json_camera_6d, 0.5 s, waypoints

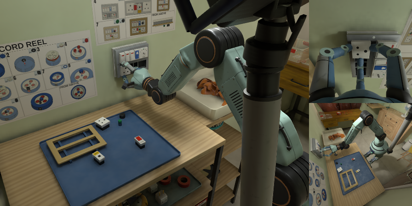R -121 -145 1155, -62 -43 66, 41 -89 -20, 40, tips 0 -30 146, 26 17 145, -19 10 143. Base. Camera 663, 1 -85 -53
{"arm": {"position": [-0.121, -0.145, 1.155], "rotation": [-0.671, -0.144, -0.727, 0.407, -0.891, -0.199], "gripper": 0.040, "thumb": [0.000, -0.030, 0.146], "index": [0.026, 0.017, 0.145], "middle": [-0.019, 0.010, 0.143]}, "base": [0.000, 0.000, 0.000]}

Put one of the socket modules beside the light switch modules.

{"arm": {"position": [-0.118, -0.143, 1.151], "rotation": [-0.677, -0.154, -0.720, 0.409, -0.891, -0.195], "gripper": 0.046, "thumb": [0.000, -0.034, 0.146], "index": [0.029, 0.018, 0.145], "middle": [-0.021, 0.012, 0.143]}, "base": [0.001, 0.000, 0.000]}
